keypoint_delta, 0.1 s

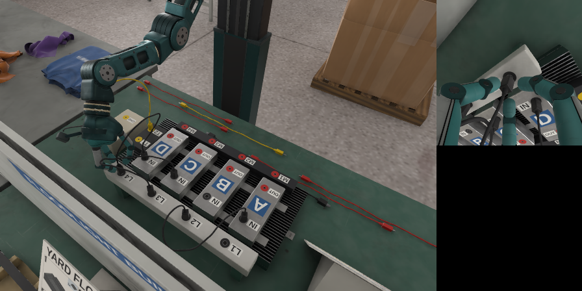R -267 598 475, 10 99 -9, 23 7 97, 28, tips 0 -23 152, 19 11 153, -19 11 153. Base. Camera 769, 2 74 67, 100 -3 0

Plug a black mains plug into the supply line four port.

R517496484478506525475499517t500503500i497498500m504498500 B500500500
